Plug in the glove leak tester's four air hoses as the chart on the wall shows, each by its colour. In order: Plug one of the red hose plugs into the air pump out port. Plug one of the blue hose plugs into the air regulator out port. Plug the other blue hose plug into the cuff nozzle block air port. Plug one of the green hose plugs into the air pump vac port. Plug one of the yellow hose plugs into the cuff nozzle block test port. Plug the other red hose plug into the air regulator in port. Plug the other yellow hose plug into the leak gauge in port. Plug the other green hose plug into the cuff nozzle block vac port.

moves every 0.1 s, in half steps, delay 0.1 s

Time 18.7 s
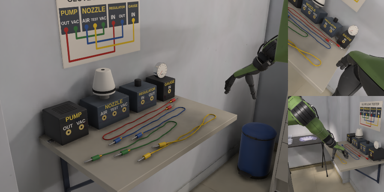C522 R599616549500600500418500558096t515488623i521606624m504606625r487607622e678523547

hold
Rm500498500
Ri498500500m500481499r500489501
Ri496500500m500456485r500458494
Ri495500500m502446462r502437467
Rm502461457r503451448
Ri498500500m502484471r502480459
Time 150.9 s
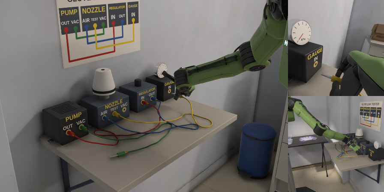C522 R538631579478588542565482574003t518534606i518558608m507545562r490543556e588563502

R501506550492514501500
R494510541492506503500
R491510531492502505500
R492504517
R496500504
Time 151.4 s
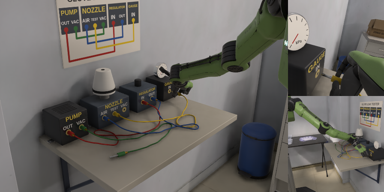C522 R538633589479590537570488570003t518534606i518558608m507545562r490543556e575563501

R500500498500498500500t501507497i502492495
Rt500503499i501495497
hold
R500498500
Rt501504498
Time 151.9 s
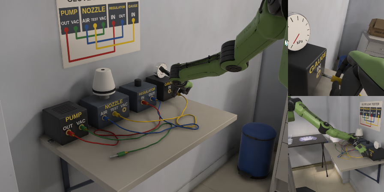C522 R537633589478590537570488571003t518533607i518558608m507545562r490543556e574563501

R498500500
hold
hold
R500500500e504506502
Re504506502
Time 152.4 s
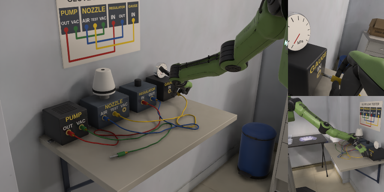C522 R537633589478590537570488571003t518533606i518558608m507545562r490543556e573563501

hold
hold
R498500500500500498500
R496502500498500498500
R494502503496500498500
R493500507
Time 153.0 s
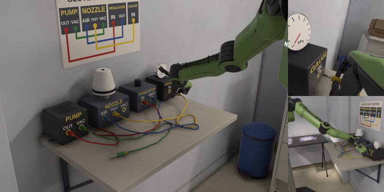C522 R537634589479591536569488571003t518533606i518558608m507545562r490543556e572563501

R493500507498500502500
R493500507498500502500
hold
hold
hold
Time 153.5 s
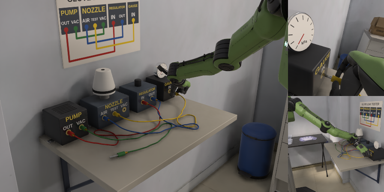C522 R535634591477591534569490571003t518533606i518558608m507545562r490543556e568562501

R498496502505500506500t500505498i501493496m500500501
R496494504509500511500t500508496i502490494r500500501
R494496505515502523500t501509496
R494500505515502531500t501510496i502489493
R496500502511502531500
